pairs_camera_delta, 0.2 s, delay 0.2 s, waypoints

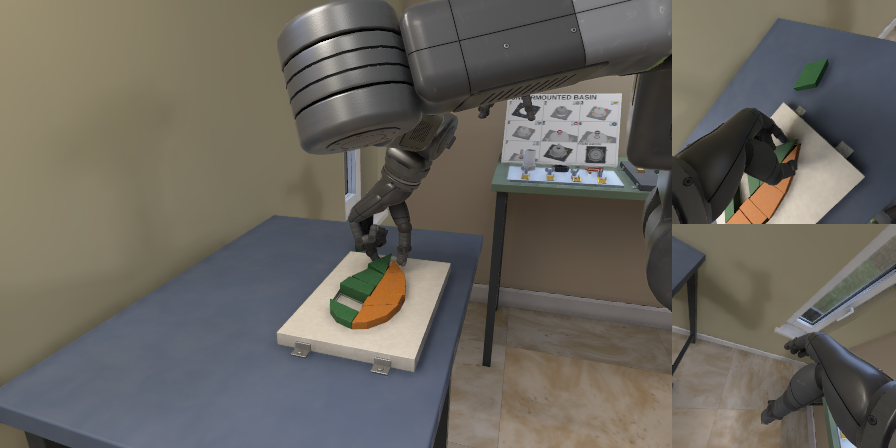R 404 -260 1108, 3 94 33, -76 -19 62, 96, tips 15 -12 123, 21 106 124, 4 106 125, -13 107 122, -28 104 102. L 84 53 755, 19 96 21, 78 -2 -62, 18, tips 15 -24 124, 15 -70 125, 6 -43 74, -10 -41 66, -21 -39 59. Camera 1201, -3 -94 -33

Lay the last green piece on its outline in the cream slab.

R: position x=+0 y=+0 z=+0 rotation rx=+0.1 ry=-0.1 rz=+0.1 | L: position x=+4 y=+1 z=-4 grip=-1 thumb thumb_x=+0 thumb_y=+0 thumb_z=+0 index index_x=+0 index_y=+0 index_z=+0 middle middle_x=+0 middle_y=+0 middle_z=+0 ring ring_x=+0 ring_y=+0 ring_z=+0 little little_x=+0 little_y=+0 little_z=+0
